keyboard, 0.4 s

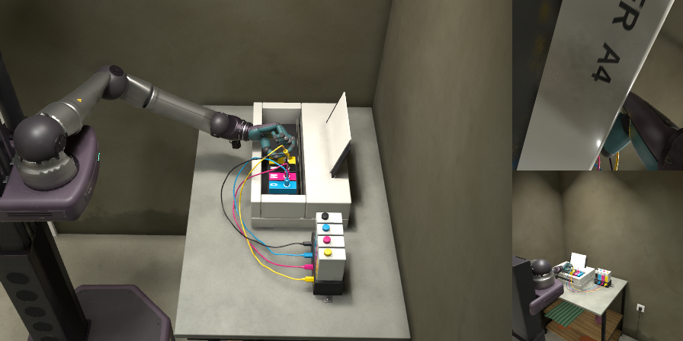R 97 1289 1279, 58 20 -79, 81 -22 54, 2, tips 21 34 106, 19 56 108, 6 45 62, -10 43 55, -23 42 50. Base. Camera 1448, 0 73 69, 100 0 0

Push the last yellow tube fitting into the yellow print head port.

> d1 f2 s1 x2
